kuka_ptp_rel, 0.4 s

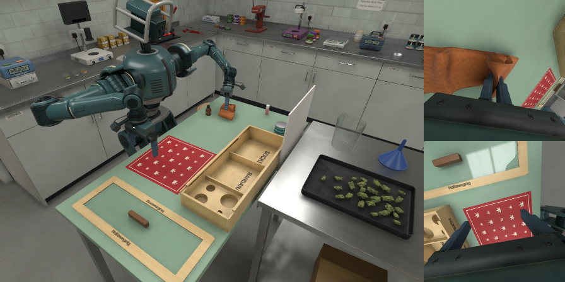R joints 135 82 -121 123 -77 98 -50, 338 -355 173, 0 0 -100, -100 -1 0, 110. L joints 96 102 -114 133 -82 53 48, 303 295 41, 21 -48 -85, 35 -78 52, 9. Torso joints 403. Base. Camera 982 -828 763, -46 66 -59, 82 57 0

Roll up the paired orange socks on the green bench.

L: PTP_REL {A1 0.46, A2 -0.52, A3 2.10, A4 0.60, A5 -0.98, A6 3.61, A7 3.28}
L: GRIP(49.5)
